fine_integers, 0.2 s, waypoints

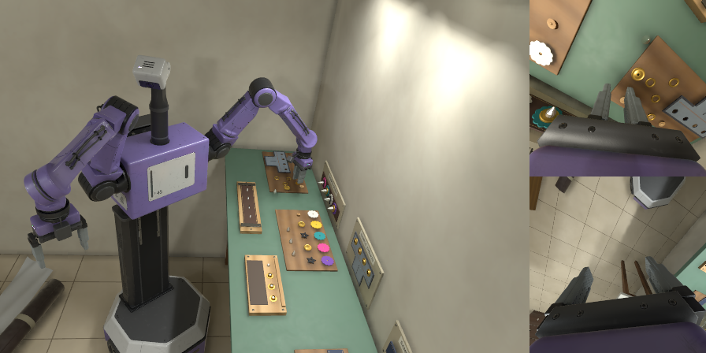R 360 -466 336, 0 0 -100, 0 100 0, 94. L 256 597 95, 0 -1 -100, -98 21 -1, 27. Base. Camera 1165 -666 1099, -55 63 -55, 69 72 12
35969,-46559,33557,-9,31411,15,9400,25644,59656,9467,19770,-24379,158,2667,0,0,0

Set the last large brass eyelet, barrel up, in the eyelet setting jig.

35994,-46574,33558,-8,31410,5,9400,21553,64938,8354,20395,-23845,23,2667,5,-1,-2
